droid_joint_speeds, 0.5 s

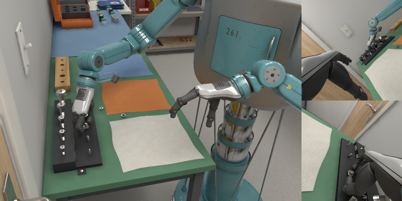R joints 23 35 -15 85 48 -60 -19, 520 -321 837, 0 -1 -100, 90 43 0, 16, tips 17 25 106, 17 68 108, 6 43 74. L joints 23 27 -47 131 12 -61 24, 407 10 982, 32 -27 -91, -69 59 -42, 96, tips 15 12 123, 21 -106 124, 4 -106 125. Torso joints 363. Base. Camera 971 323 1430, -66 -54 -53, -65 76 4

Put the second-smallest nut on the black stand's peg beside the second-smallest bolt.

[-0.11, 0.11, 0.07, 0.36, -0.01, -0.17, 0.20, 0.84, 0.000, 0.000, 0.000, 0.000, 0.000, 0.000, 0.000, 0.000, 0.000, 0.00, 0.00, 0.00, 0.00, 0.00, 0.00, 0.00, 0.00, 0.000, 0.000, 0.000, 0.000, 0.000, 0.000, 0.000, 0.000, 0.000, 0.000, 0.000, 0.000, 0.000]
